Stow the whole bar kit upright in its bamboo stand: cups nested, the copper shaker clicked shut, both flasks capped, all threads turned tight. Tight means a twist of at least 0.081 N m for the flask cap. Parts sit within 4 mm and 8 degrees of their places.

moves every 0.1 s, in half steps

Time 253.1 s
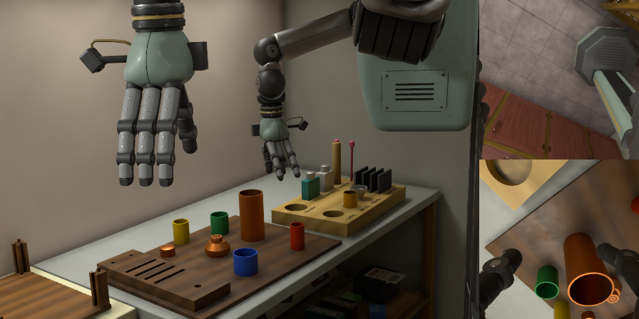C514 R516606646502600498529497404067t500456645i523602629m500542647r477602629e580508666 L476539430500600500525500597126t500576645i523426647m500426647r477426647e541453395

R434494419500506500500
R445498408500506500500
R455500403500504500500e408502481
R464502397499504502500e409490476
R474506398499504502500e413492472
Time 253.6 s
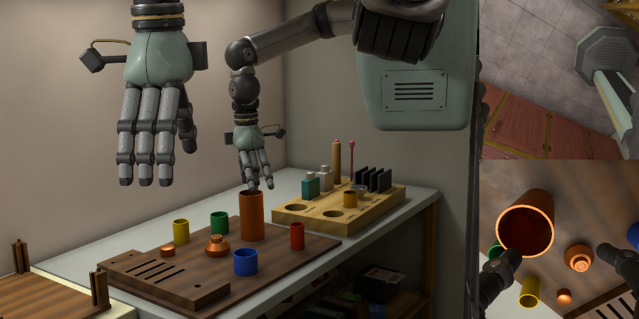C514 R501606620502600498524497403068t500456645i523602629m500542647r477602629e555509662 L476539430500600500525500597126t500576645i523426647m500426647r477426647e542453395

R484520398500504500500
R490532403500504500500
R493546405499504502500
R495554409499504502500
R497556413
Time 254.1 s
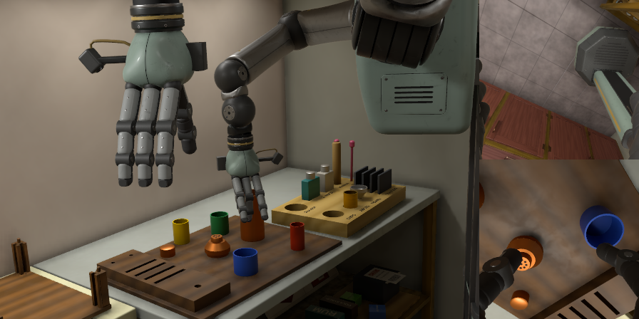C514 R497616593501600498521498402068t500456645i523602629m500542647r477602629e534516651 L476539430500600500525500597126t500576645i523426647m500426647r477426647e542453396

R499554420500502500500
R502546440
R501534463499502502500
R502518484
R502506497
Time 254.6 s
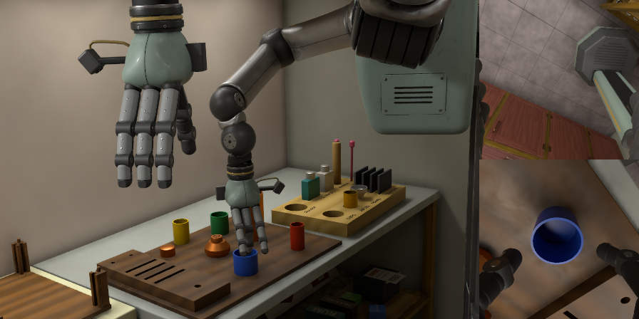C514 R497627579501600498519498402068t500456645i523602629m500542647r477602629e524525641 L476540429500600500525500597126t500576645i523426647m500426647r477426647e542454396

hold
hold
hold
hold
hold
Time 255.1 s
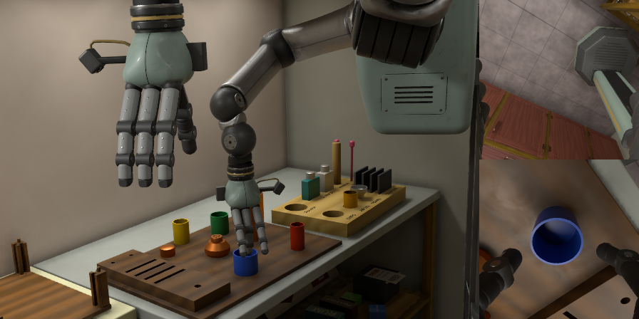C514 R496627579501600498519498402068t500456645i523602629m500542647r477602629e524525641 L476540430500600500525500597126t500576645i523426647m500426647r477426647e542454396

R502498504
hold
hold
hold
R503516502e497500495
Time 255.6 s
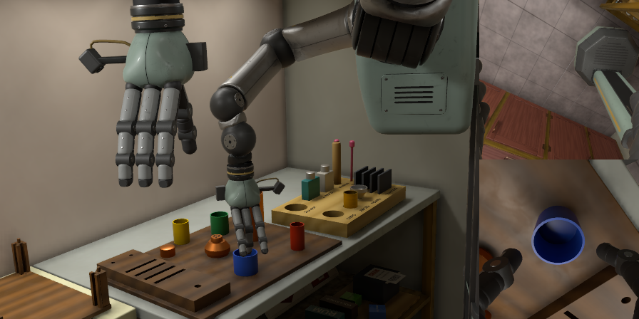C514 R496627579501600498519498402068t500456645i523602629m500542647r477602629e524525641 L476539430500600500525500597126t500576645i523426647m500426647r477426647e542454396

R503532502500498500500e498510493
R503534500
R503528500
R502514501
R503504502
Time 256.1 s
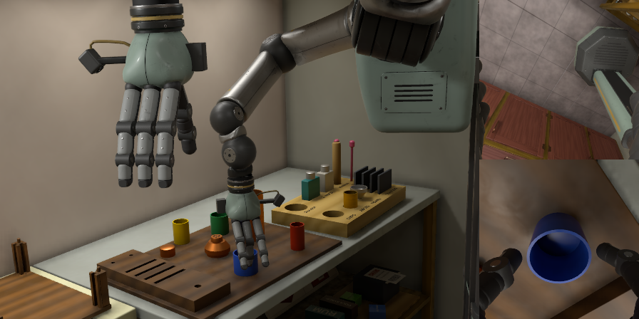C514 R496634579501600498520498402068t500456645i523602629m500542647r477602629e524528639 L476540430500600500525500597126t500576645i523426647m500426647r477426647e542453395

hold
hold
Rt500502500m500498500
Rt500505500m500495500
Rt500509500m500491500
Rt500503500m500498500
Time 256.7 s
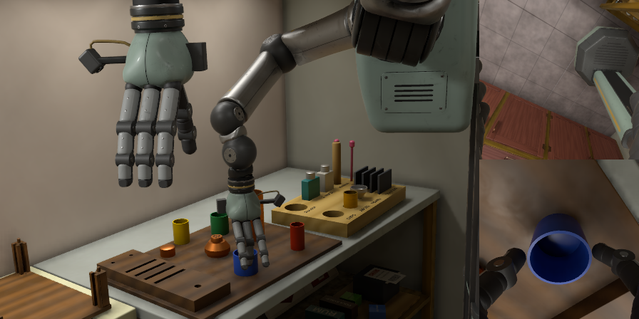C514 R497635580501600498520498402057t500461645i523602629m500536647r477602629e524528640 L476540430500600500525500597126t500576645i523426647m500426647r477426647e542453395

Rt500504500i500499501m500494499r500499501
Rt500501500i500501500m500499500r500501500
Rt500504500m500495500
Rt500505500
Rt500501500m500496500
Rt500503499i500499500m500494499r500498502
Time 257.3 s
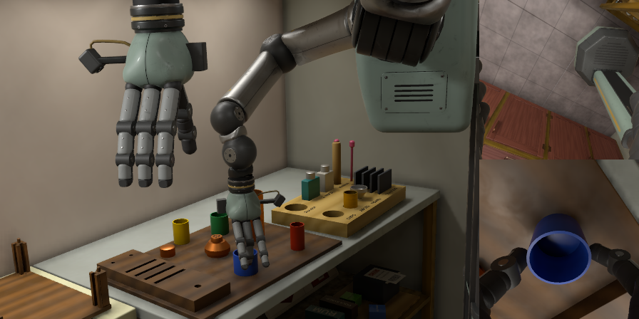C514 R497635580501600498520498402052t500464645i523601630m500534647r477603629e524528640 L476540430500600500525500597126t500576645i523426647m500426647r477426647e542453395

Rt500507498i500497502m500487497r500495504
Rt500511498i500494505m500483496r500494505
Rt500511498i500494505r500494505
Rt500512498i500495503m500483496r500494505
Ri500496502r500494505
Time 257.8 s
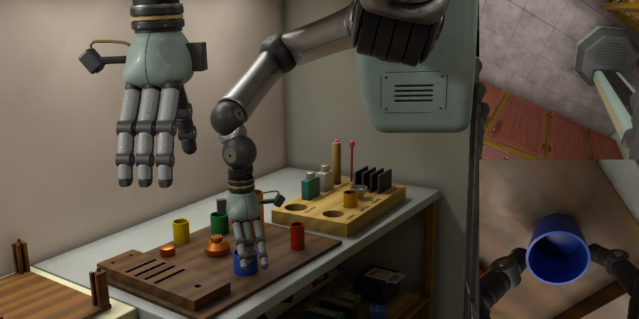C514 R497635580501600498520498402050t500465645i523591638m500532646r477595635e524528640 L476540430500600500525500597126t500576645i523426647m500426647r477426647e542453395

Ri500497502r500493505
Ri500493504
R502496501
R501480508i500495503r500496502
R499460520i500496502r500496502
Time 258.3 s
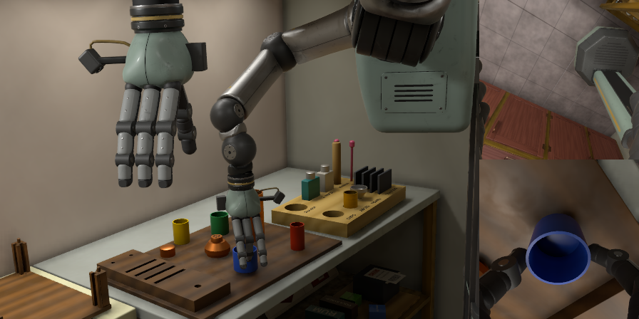C514 R496632581501600498520498402050t500465645i523584642m500532646r477587641e524527640 L476540430500600500525500597126t500576645i523426647m500426647r477426647e542453395

R496442540i500496502r500495503
R494432559500500503500i500497501r500495503
R494426572i500497501r500495502
R496424576
R496422576500500503500i500497501r500498501
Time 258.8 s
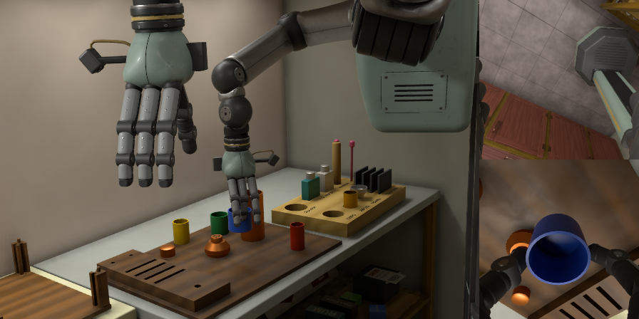C514 R494613598500600498520498402050t500465645i523579644m500532646r477580644e535515651 L476539430500600500525500597126t500576645i523426647m500426647r477426647e542453395

R497426574499500504500r500497501e559448539
R502430581499500504500e563438537
R510436584499500504500e571448533
R522456591499500504500
R534480596499500504500
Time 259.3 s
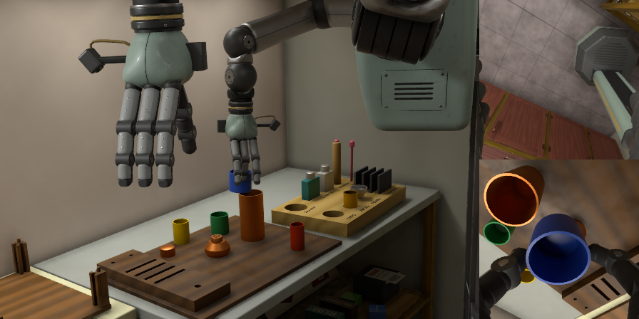C514 R497597621495600496520497402050t500465645i523578645m500532646r477578645e555503662 L476540430500600500525500597126t500576645i523426647m500426647r477426647e542453395

R548492594499500504500
R562496585499500504500
R579502571
R588508557
R592520545
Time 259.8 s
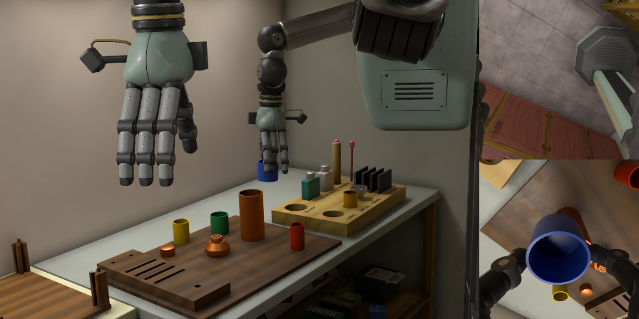C514 R516598641492600495520497402050t500465645i523577645m500532646r477578645e585505666 L476539430500600500525500597126t500576645i523426647m500426647r477426647e541453395

R591532534502500497500
R591542527502502494500
R591548521503500492500
R590552518503500492500e559510483
R590552515501500493500
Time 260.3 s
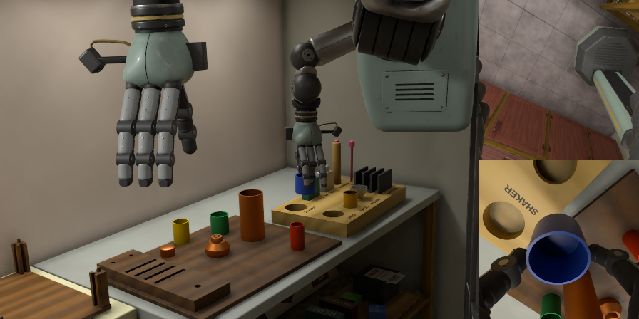C514 R541611648498600497520498402050t500465645i523577645m500532646r477578645e606508663 L476540430500600500525500597126t500576645i523426647m500426647r477426647e541453396

R586550514502500494500
R583552512
R561546507501500498500
R536536503
R517520501
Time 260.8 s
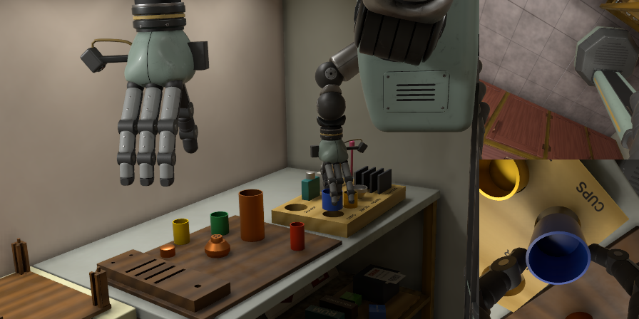C514 R557623650501600498520498402050t500465645i523577645m500532646r477578645e616507659 L476539430500600500525500597126t500576645i523426647m500426647r477426647e541453396

hold
hold
R501498498
hold
hold
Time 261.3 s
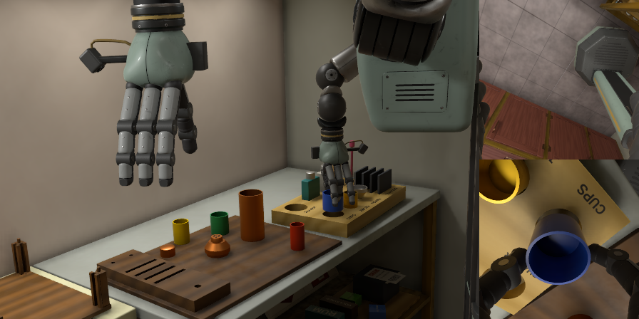C514 R558624651501600499520498402050t500465645i523577645m500532646r477578645e616507659 L476539430500600500525500597126t500576645i523426647m500426647r477426647e541453396

hold
R501500496
hold
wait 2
R503500500
R503504500
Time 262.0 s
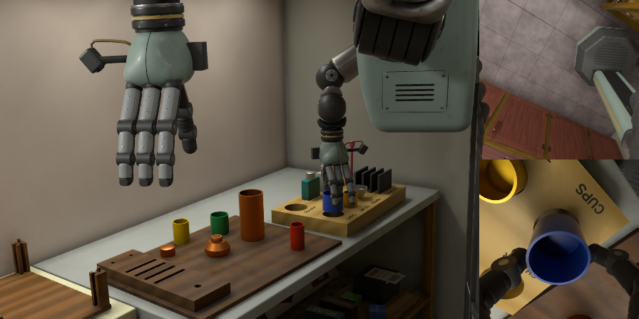C514 R557624650501600499520498402050t500465645i523577645m500532646r477578645e616507659 L476539430500600500525500597126t500576645i523426647m500426647r477426647e541453396

R503508500
R502508501
R500508500
R501510498
R504510498
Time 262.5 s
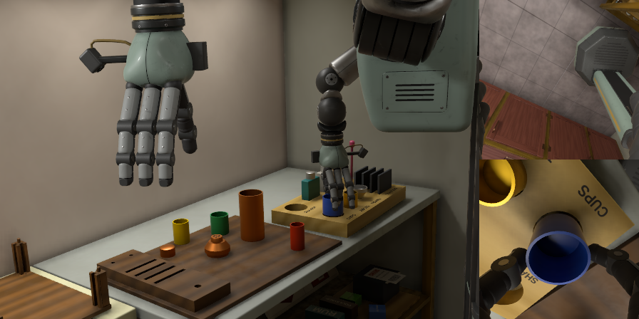C514 R558627650501600499520498402050t500465645i523577645m500532646r477578645e614507660 L476539430500600500525500597126t500576645i523426647m500426647r477426647e541453396

R503508500
R501508498
R501508498
R501508498
R501510498
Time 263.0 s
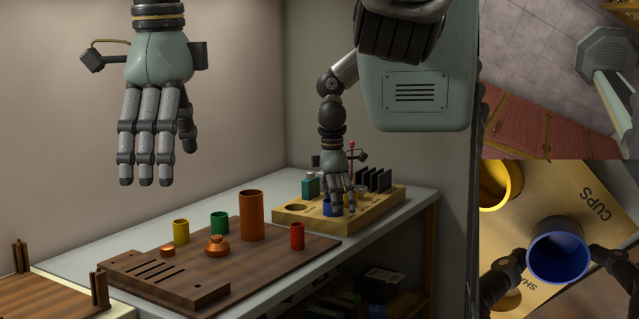C514 R558630650501600499520498402050t500465645i523577645m500532646r477578645e612508661 L476539430500600500525500597126t500576645i523426647m500426647r477426647e541453396

R501510498
R501508498
R501508498
R503508500
R503508500
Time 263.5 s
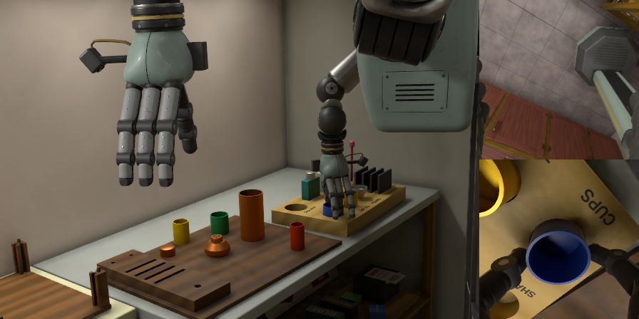C514 R558632650501600499520498402050t500465645i523577645m500532646r477578645e610508661 L476539430500600500525500597126t500576645i523426647m500426647r477426647e541453396

R501510498
R501508498
hold
R501498498
hold
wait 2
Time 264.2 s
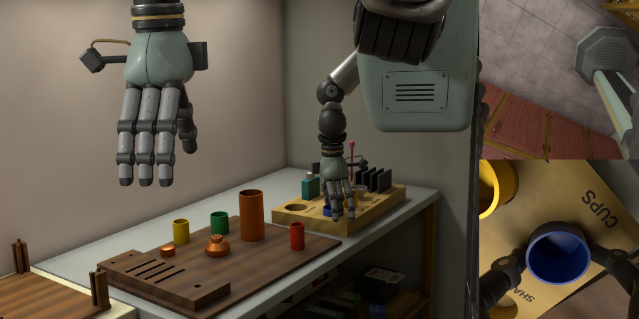C514 R558634650501600499520498402050t500465645i523577645m500532646r477578645e609508662 L476539430500600500525500597126t500576645i523426647m500426647r477426647e541453396

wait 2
R503500500500502500500t500508499m500488498
Rt500502500m500497500
R503498500500502500500t500499500m500501500
hold
R501500498t500499500
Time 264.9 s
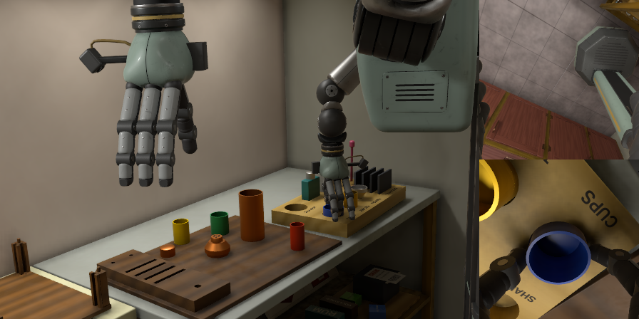C514 R558634650501600498519498402053t500463645i523577645m500534646r477578645e609508662 L476539430500600500525500597126t500576645i523426647m500426647r477426647e541453396

Rt500499500m500501500
R501496498t500496500m500503500
R501490498t500495500m500504500
R503478500t500496500i500503499m500504500r500503499
R500464500500498500500t500499500i500512493r500512493
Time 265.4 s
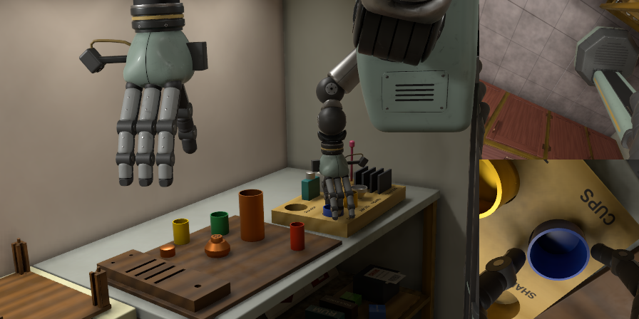C514 R558632650501600498519498402060t500459645i523578645m500537646r477578645e610508661 L476539430500600500525500597126t500576645i523426647m500426647r477426647e541453396

R489442504i500514492r500514492
R473426512i500514492r500514492
R447436522500502500500i500515490r500511493
R422454530498504499500i500511492r500509493
R409466535498506499500i500507494r500508494
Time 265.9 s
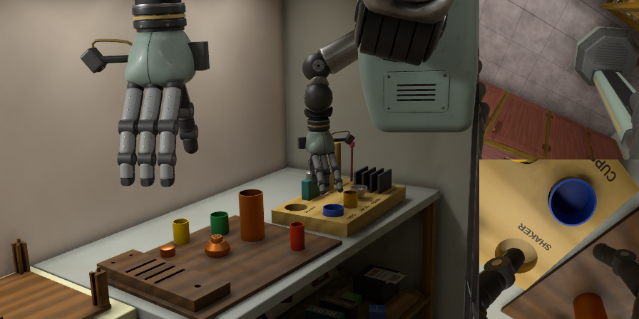C514 R546616655500600498518498402062t500459645i523599632m500538646r477596634e609507662 L477539430499600500525500597126t500576645i523426647m500426647r477426647e541453396

R406470535500506500500i500504497r500506495
R406470535500506500500
R407470531500506500500
R408472526501506498500r500503497
R405474524503506500500r500504496e407494505
